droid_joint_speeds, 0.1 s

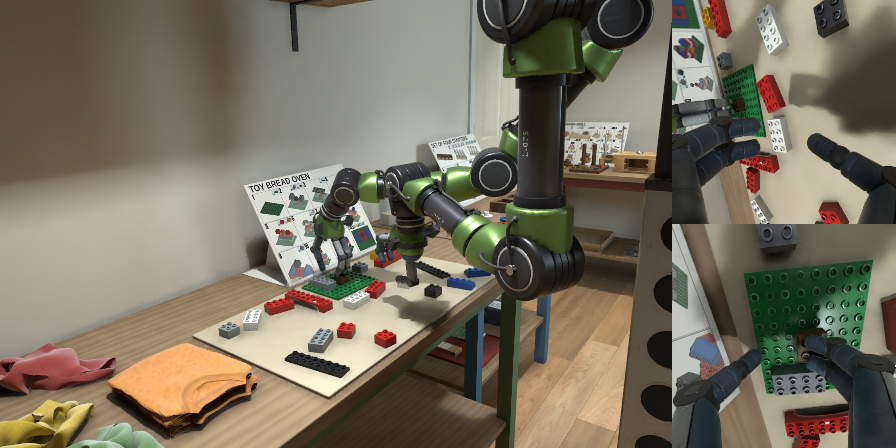R joints -26 29 61 -22 -56 -144, 655 16 850, 0 0 -100, -100 6 0, 43, tips 0 -31 145, 12 29 145, -12 29 145. L joints -23 -10 120 3 -112 0, 433 61 901, 54 -28 -79, -74 29 -61, 42, tips 0 30 129, 12 -29 131, -12 -29 130. Torso joints 677. Base. Camera -192 996 1317, 62 -74 -26, -77 -63 -4

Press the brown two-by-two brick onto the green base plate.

[0.01, 0.03, -0.10, -0.01, 0.05, 0.02, 0.64, 0.000, 0.000, 0.000, 0.000, -0.008, 0.010, 0.000, 0.000, 0.000, 0.01, 0.02, -0.03, 0.00, -0.01, -0.01, 0.67, 0.000, 0.000, 0.000, 0.000, 0.000, 0.000, 0.000, 0.000, 0.000, -0.002, 0.000, 0.000, 0.00]
